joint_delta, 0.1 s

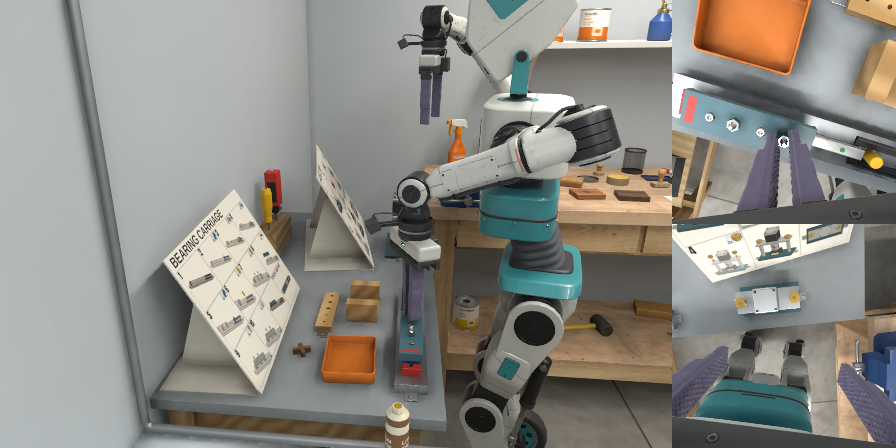R joints 140 20 -92 97 -41 98 -99, 301 -39 387, 0 0 -100, 0 -100 0, 128. L joints 54 123 -75 125 -83 67 -137, 204 518 79, 0 0 -100, 65 -76 0, 12. Torso joints 384. Base. Camera -16 1461 623, 35 -87 -34, -93 -37 -2

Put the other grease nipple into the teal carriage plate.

R500498500498500501500500 L498497495498495495500515 B500500500
